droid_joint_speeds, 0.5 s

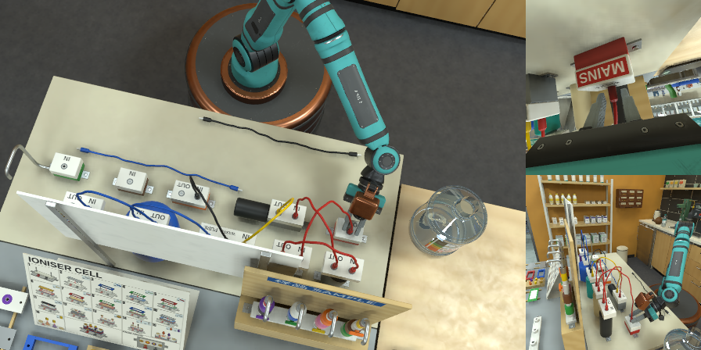R joints -58 10 111 -76 47 106, 598 552 857, 86 4 -51, -5 100 0, 27. Base. Camera 1116 418 2494, -32 -10 -94, -43 90 5

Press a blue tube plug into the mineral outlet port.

[-0.03, -0.10, 0.02, 0.24, 0.10, 0.03, 0.75, 0.000, 0.000, 0.000]
